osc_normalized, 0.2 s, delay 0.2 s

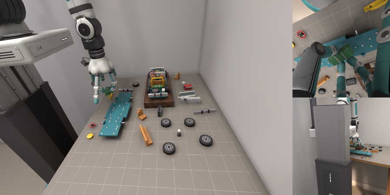R 361 -20 118, 0 0 -100, 99 15 0, 22, tips 0 -20 147, 105 -34 136, 11 15 147, -11 15 147, -105 -34 136. Base. Camera 571 -560 406, -6 84 -55, 99 0 -11

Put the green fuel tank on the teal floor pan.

[0.021, -0.099, -0.009, -0.011, -0.002, -0.391, 0.90, 0.000, 0.000, 0.000, 0.000, 0.000, 0.000, 0.000, 0.000, 0.000, 0.000, 0.000, 0.000, 0.000, 0.000, 0.000, 0.000, 0.000, 0.000]
